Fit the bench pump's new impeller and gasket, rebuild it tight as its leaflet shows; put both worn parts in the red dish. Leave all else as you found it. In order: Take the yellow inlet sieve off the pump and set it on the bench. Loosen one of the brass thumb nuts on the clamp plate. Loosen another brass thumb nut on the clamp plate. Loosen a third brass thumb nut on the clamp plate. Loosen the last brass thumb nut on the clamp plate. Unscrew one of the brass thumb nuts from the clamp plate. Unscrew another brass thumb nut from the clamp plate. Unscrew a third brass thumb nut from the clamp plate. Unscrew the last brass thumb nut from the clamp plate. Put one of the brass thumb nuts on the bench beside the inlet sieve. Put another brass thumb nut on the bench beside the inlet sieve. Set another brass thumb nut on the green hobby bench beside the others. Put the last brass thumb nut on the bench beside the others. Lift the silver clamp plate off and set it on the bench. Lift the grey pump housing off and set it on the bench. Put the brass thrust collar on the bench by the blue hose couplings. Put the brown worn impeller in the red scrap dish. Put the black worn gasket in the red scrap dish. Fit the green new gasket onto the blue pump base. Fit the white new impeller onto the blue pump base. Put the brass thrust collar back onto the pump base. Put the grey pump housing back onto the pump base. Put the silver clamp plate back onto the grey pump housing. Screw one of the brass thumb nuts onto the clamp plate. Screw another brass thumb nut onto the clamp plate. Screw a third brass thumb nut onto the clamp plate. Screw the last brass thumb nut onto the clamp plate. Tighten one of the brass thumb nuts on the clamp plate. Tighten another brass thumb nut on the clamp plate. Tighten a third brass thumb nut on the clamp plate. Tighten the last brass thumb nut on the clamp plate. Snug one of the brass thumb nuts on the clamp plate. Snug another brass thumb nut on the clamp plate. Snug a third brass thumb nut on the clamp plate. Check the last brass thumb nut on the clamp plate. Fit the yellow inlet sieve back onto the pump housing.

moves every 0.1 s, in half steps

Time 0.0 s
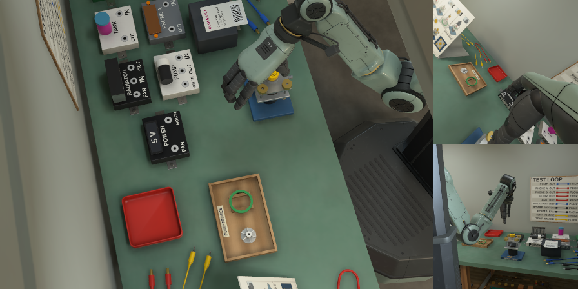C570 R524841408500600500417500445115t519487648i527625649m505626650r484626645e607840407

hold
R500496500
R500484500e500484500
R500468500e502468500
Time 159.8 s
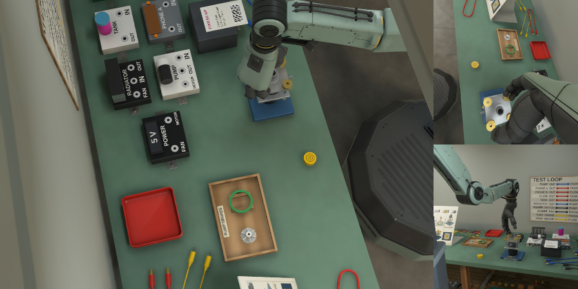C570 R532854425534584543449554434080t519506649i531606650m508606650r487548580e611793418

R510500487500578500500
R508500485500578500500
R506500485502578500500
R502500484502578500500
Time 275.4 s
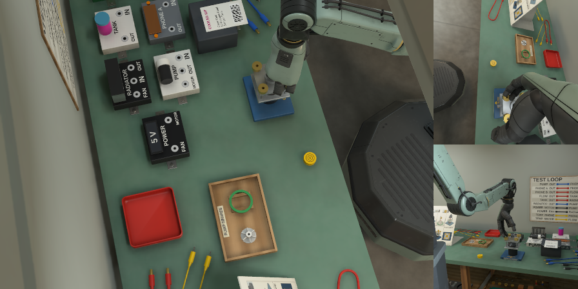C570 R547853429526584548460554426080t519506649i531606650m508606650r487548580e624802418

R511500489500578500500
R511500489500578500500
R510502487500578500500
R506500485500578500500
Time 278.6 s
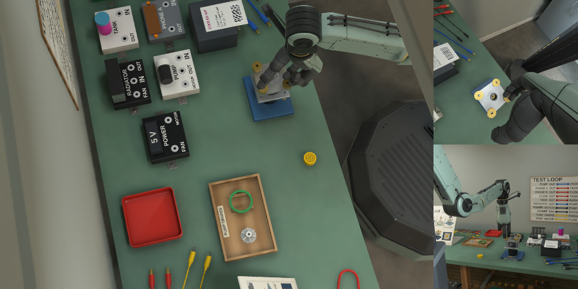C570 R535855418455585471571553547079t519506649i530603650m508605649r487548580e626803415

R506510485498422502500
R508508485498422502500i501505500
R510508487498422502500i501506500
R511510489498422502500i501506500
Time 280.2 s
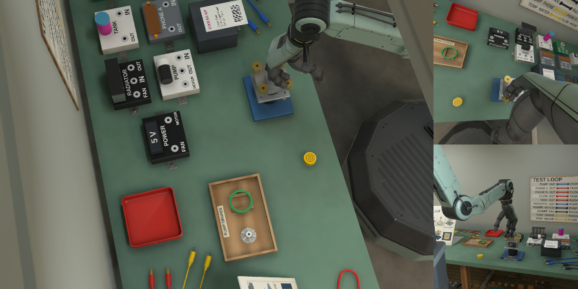C570 R549854420552585488418553520079t519507649i531605650m508604649r487548580e630805417

R509512511498422496500
R507512513498422496500
R505512513498420496500
R502512514498418496500
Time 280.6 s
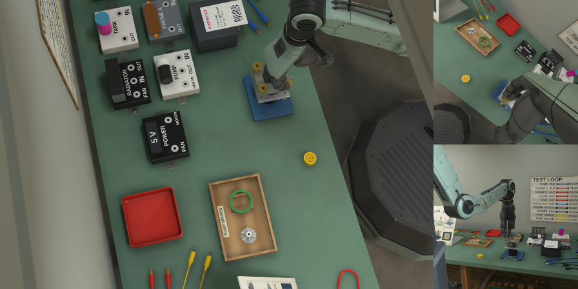C570 R549854424549585519420553471080t519507649i531605650m508606649r487548580e628804418

R500512514501418494500i502510499
R498512514501418494500
R496512514500418496500
R495512511502418496500
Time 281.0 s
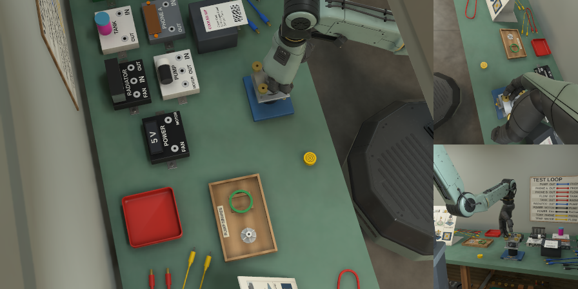C570 R547854428529585544452553430081t519507649i531607650m508606649r487548580e625802418

R493514509503420494500
R491514509503420494500i501508500
R489512509504418496500
R489514507504418498500
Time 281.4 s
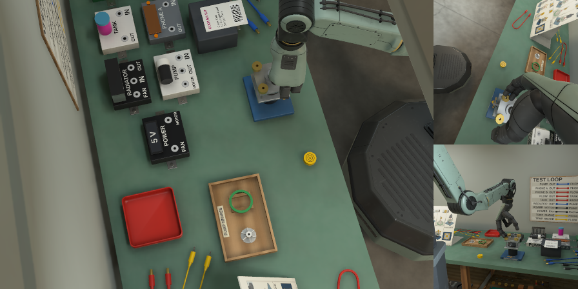C570 R542854429498585553501553415081t519507649i531607650m508606649r487548580e622801418

R487514505504420498500i501507499
R488514503504420498500
R486514500504418498500i501506499
R486514496506418499500
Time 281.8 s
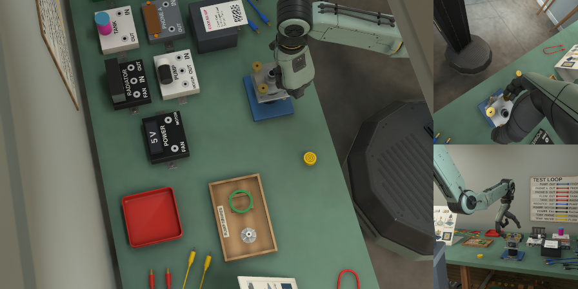C570 R538854428468585542549553431082t519507649i531610649m508605649r487548580e622800417

R485512494506420501500i501502500
R487512492504420502500i501500501m500501501
R487512492504422502500
R491504495504446502500i500499501
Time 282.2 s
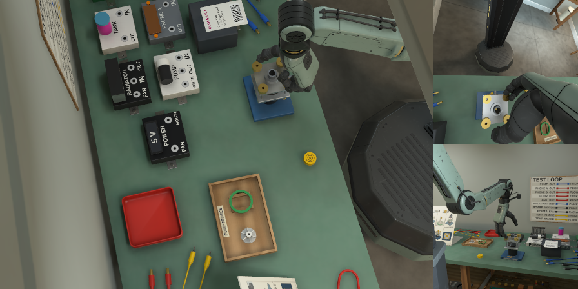C570 R535854425450585519579553469082t519506649i531610650m508605650r487548580e622801416

R492494499i500498500
R496492502i500498500m500501501
Ri500497500
Rm500500499
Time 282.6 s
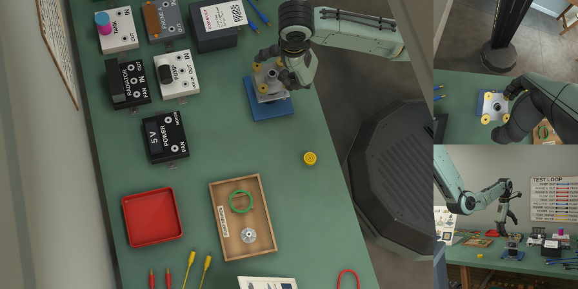C570 R534853426449584518579554473081t519506649i531607650m508606651r487548580e623801416

Rm500499499
hold
hold
hold
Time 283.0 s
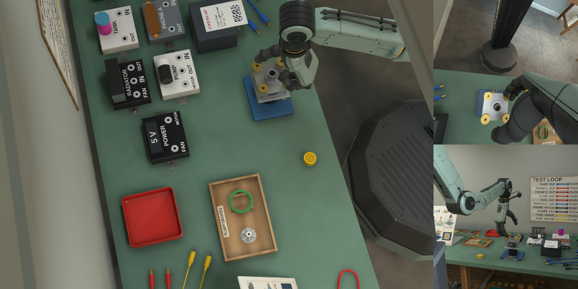C570 R535853425448584518579555473080t519506649i531606650m508606650r487548580e623801416

hold
R502494500500508500500t500501500m500499500
R502488502500518500500t500505500i500496500m500496500
R502484504500530500500t500508500i500493500m500492500
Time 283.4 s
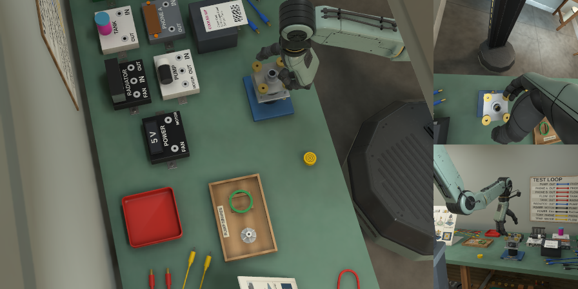C570 R535851426450584521577555468078t519508649i531606650m508604650r487548580e622801416

R504486502500540500500t500510500i500490500m500490500
R509492493500542500500t500511500i500489500m500489500
R510500483498542498500t500511500i500489500m500489500
R509504477491544491500t500509500i500489500m500489500
